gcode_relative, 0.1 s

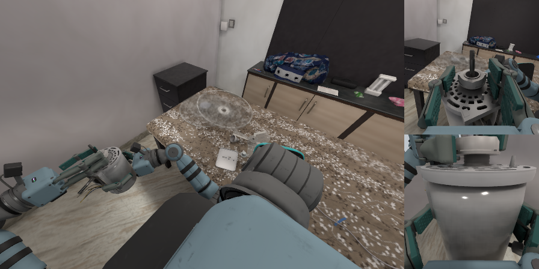R 453 -17 266, 54 83 -15, 81 -56 -17, 111. L 469 -21 355, 6 -100 -7, -98 -7 19, 57. Camera 73 -60 701, 43 -51 -74, -76 -65 0

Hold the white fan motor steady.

T1 G91 G1 X1.2 Y-1.2 Z-4.5 A-3.4 B-1.5 C0.6 S101.3
T2 G91 G1 X-1.0 Y5.2 Z-2.5 A1.0 B-1.1 C0.0 S57.5
